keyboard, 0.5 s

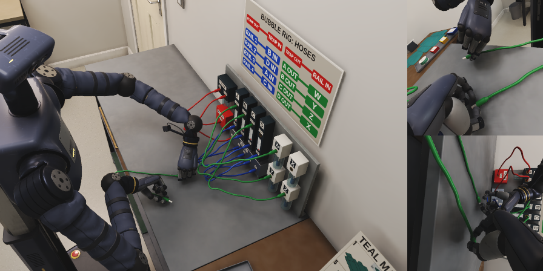R -148 1123 782, 66 68 -31, 42 1 91, 0, tips 16 38 124, 16 57 125, 7 45 63, -11 43 56, -22 42 51. L -86 1146 912, -10 99 1, 12 0 99, 8, tips 17 -31 106, 18 -63 107, 6 -43 74, -10 -40 66, -21 -39 60. Base. Camera 1157, 0 71 71, 100 0 0

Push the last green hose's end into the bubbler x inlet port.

L> a1 f15
